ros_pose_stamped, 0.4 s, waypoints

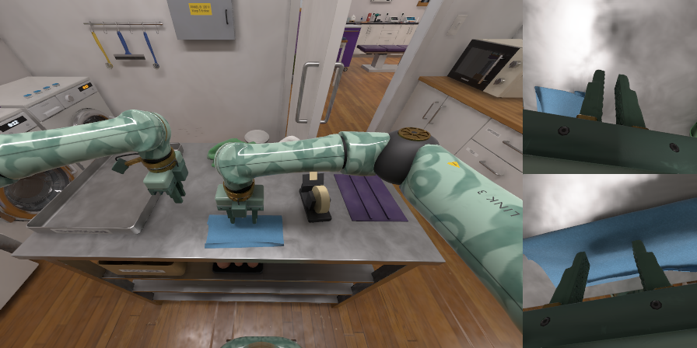R 420 50 42, -1 0 -100, -1 -100 0, 50. L 468 233 82, -1 0 -100, 100 1 -1, 14. Base. Head 0 45. Camera 163 0 477, 71 0 -71, 0 -100 0
right_pose: {position: {x: 0.4202, y: 0.0503, z: 0.0416}, orientation: {x: -1.000, y: 0.005, z: 0.005, w: 0.002}}
right_gripper: {position: 0.0501}
left_pose: {position: {x: 0.4683, y: 0.2329, z: 0.0825}, orientation: {x: -0.705, y: -0.709, z: 0.001, w: 0.003}}
left_gripper: {position: 0.0138}
base: {forward: 0.0000, left: 0.0000, turn_left: 0.000}
head: {pan: 0.000, tilt: 0.786}

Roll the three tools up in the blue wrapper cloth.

right_pose: {position: {x: 0.4224, y: 0.0502, z: 0.0328}, orientation: {x: -1.000, y: 0.005, z: 0.006, w: 0.003}}
left_pose: {position: {x: 0.4684, y: 0.2328, z: 0.0825}, orientation: {x: -0.705, y: -0.709, z: 0.001, w: 0.003}}
head: {pan: -0.001, tilt: 0.786}
